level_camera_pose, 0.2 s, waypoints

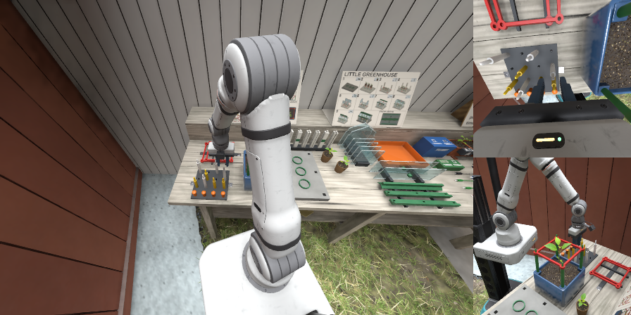R -66 587 490, 0 100 -1, 100 0 -4, 31. Base. Head -18 48. Camera 735, 0 74 67, 100 0 0
R484647373500600499600500496031 B500500500 E500500

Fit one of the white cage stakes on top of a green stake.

R484655372500600499600500498031 E505501
